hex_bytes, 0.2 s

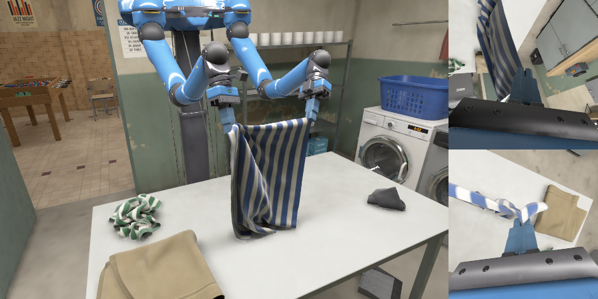R 9 245 724, 17 91 -39, -59 -22 -77, 3. L 276 246 829, -26 73 -63, 59 -40 -70, 2. Base. Camera 1476, -1 39 92, 100 3 0

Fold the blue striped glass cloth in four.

8C78796927BA8877ABF7E7038D76DB77D81F818FFF800800800
